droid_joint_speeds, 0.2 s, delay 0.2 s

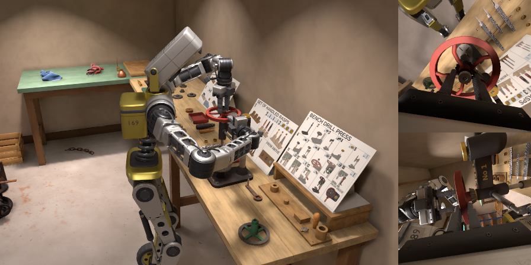R joints 72 68 -79 111 -7 59 -3, 357 -106 363, -20 98 0, 1 0 -100, 15. L joints 111 9 -78 96 -68 102 -138, 341 -30 386, 1 0 -100, 75 66 1, 39. Torso joints 463. Base. Camera 14 -1520 1005, 13 89 -44, 99 -14 1

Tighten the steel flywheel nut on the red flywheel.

[0.00, 0.00, 0.00, 0.00, 0.00, 0.00, 0.00, 1.00, 0.10, 0.01, -0.12, -0.02, 0.07, -0.09, 1.03, 0.65, 0.001, 0.000, 0.000, 0.00]
